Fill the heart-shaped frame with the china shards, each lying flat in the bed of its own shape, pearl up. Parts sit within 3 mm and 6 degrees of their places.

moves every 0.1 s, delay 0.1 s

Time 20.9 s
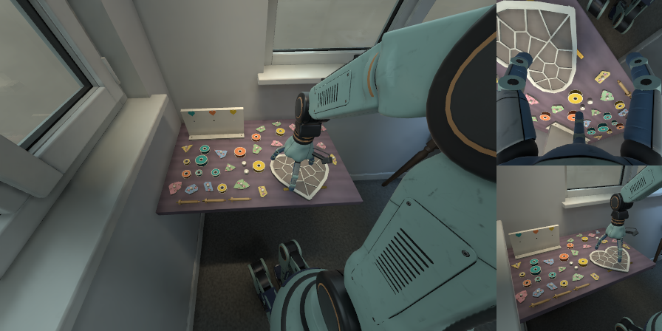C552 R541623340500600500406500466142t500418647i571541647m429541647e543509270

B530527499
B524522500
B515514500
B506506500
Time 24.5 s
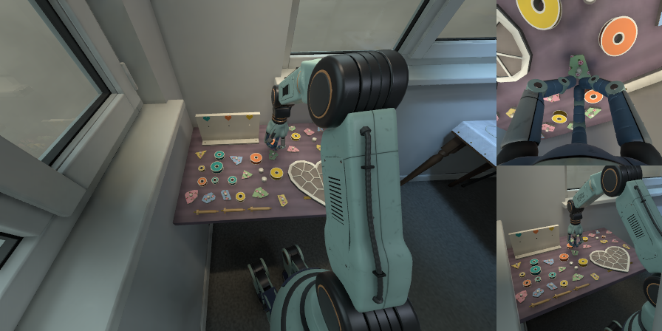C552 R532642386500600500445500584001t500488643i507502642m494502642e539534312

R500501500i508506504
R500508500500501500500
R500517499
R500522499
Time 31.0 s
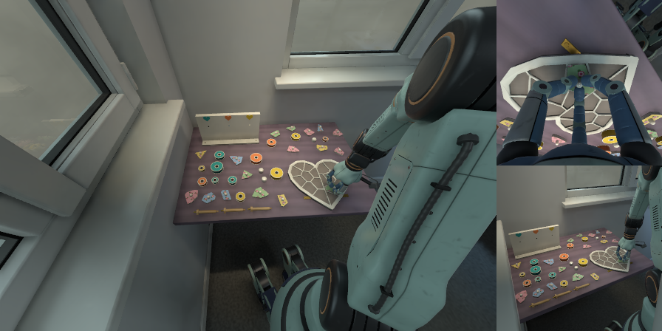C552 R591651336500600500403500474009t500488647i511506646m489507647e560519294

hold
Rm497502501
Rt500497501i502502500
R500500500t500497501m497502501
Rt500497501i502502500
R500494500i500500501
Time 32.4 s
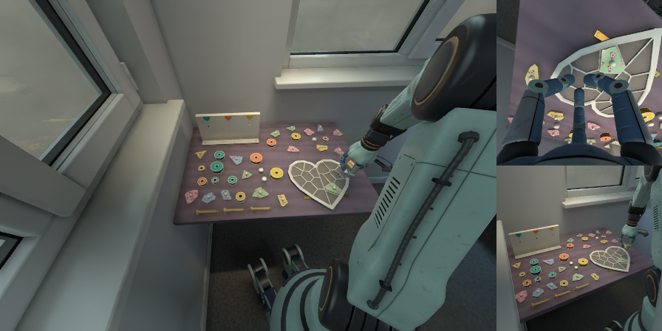C552 R606639350500600500400500502017t500483647i514508646m485509647e565522296

R535501534501518499500
R530502529500513499500
R522504523500508500500
R514506515501504500500
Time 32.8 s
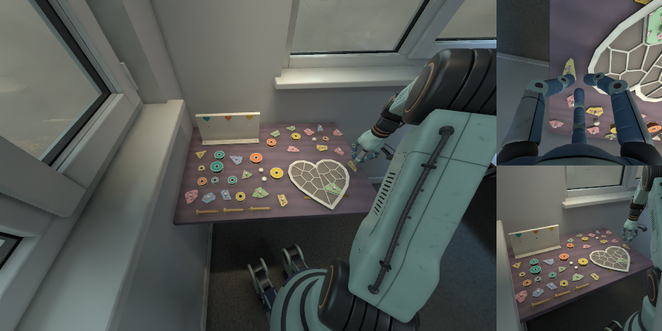C552 R621640364500600499404500529017t500483647i515508647m485508647e575532306

R506506506
R501504501
hold
R500501500
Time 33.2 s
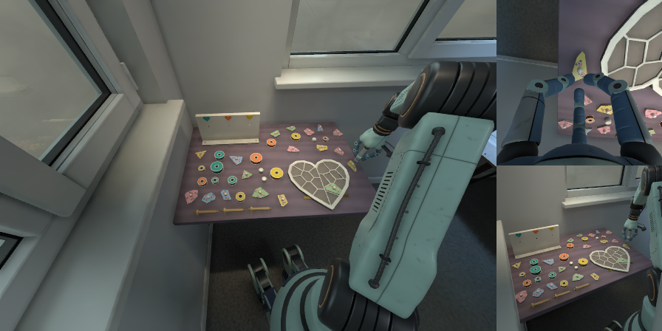C552 R625642368500600500405500532017t500483647i514508647m485508647e578536309

hold
hold
hold
R499508499
R499517498
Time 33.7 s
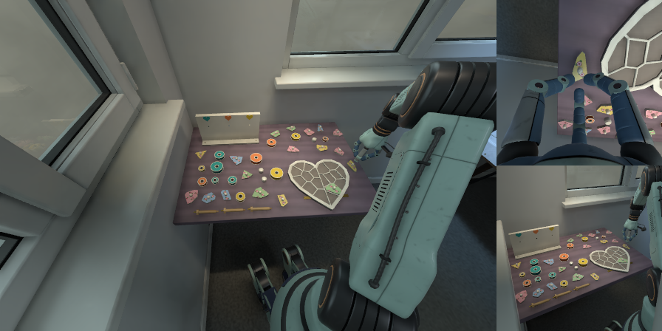C552 R625642368500600500405500532017t500483647i514508647m485508647e578536309

R500521499
R500521500
R499518500
R500513500
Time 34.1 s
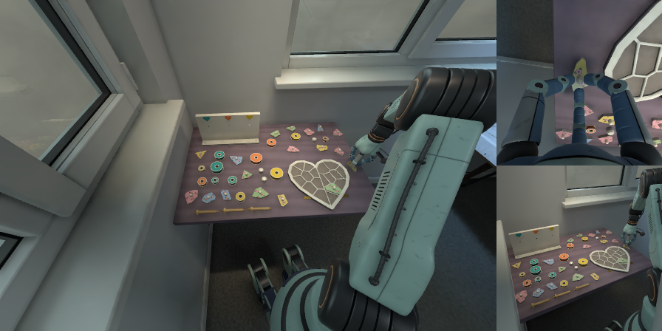C552 R625652368500600500405500532017t500483647i514508647m485508647e580540312

R500507499
hold
R500501500i501501500
hold
Rt500505500i496498500m504498500
Ri496498500
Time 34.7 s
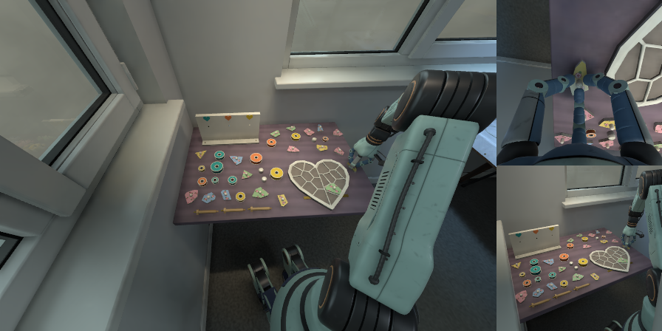C552 R625653368500600500405500532017t500483647i514508646m486508646e580540312

Rt500505500m504498500
Rt500501500i496498500m502499500
Rt500503499i498499499m502499499
Rt500506497i494497497m506496497
Rt500509495i491495494m510494494
Rt500509495
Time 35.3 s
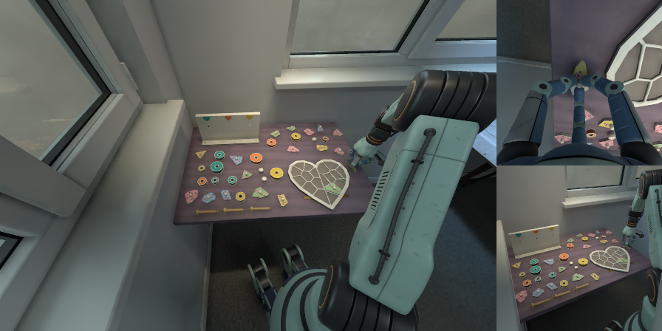C552 R625653368500600500405500532009t500487647i510506646m488507647e580540312

R500499500
R499490500i492495496
R497480498
R487473492500498500500t500507497
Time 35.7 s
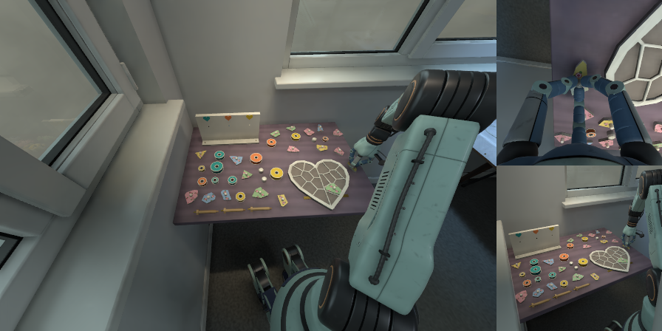C552 R624652368500600500405500532007t500489646i510506646m489506646e580540312

R476473485500496500500
R469485481500496500500t500505498i494497497m506497497
R468498481500497500500m507497497
R476508487499498500500m506497497
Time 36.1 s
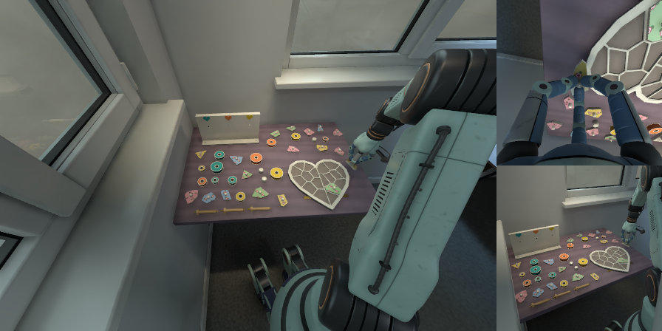C552 R614642361500600501404500527007t500489646i510506646m489506646e570528304

R486512492
R495511497
R499508499
R500505500
